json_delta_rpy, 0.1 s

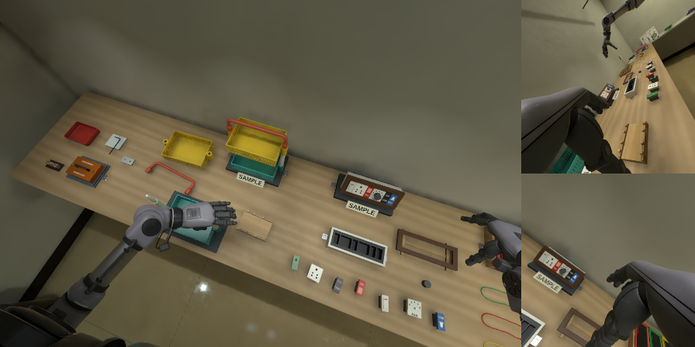R 482 -485 324, 0 0 -100, 100 0 0, 96, tips 15 -12 123, 26 105 124, 5 106 125, -16 106 122, -40 102 103. L 304 204 184, 18 -34 -92, -46 80 -38, 96, tips 15 12 123, 26 -106 124, 5 -106 126, -16 -106 122, -40 -102 103. Base. Head 20 66. Camera 216 20 936, 38 14 -91, 34 -94 0

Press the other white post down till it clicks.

{"left": {"position": {"x": -0.4, "y": 0.0, "z": -9.6}, "rotation": {"roll": 0.0, "pitch": 0.2, "yaw": 0.1}}}
